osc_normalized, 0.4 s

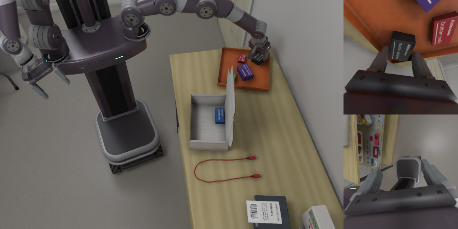R 270 -209 257, 28 32 -91, 12 -95 -29, 94. L 257 767 42, -15 33 -93, -91 -42 0, 57. Base. Camera 1128 -5 1115, -54 17 -83, 36 93 -5

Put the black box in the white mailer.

[0.000, 0.000, 0.000, 0.000, 0.000, 0.000, -1.00, 0.001, -0.003, -0.078, 0.000, 0.000, 0.000, -0.21, 0.000, 0.000, 0.000]
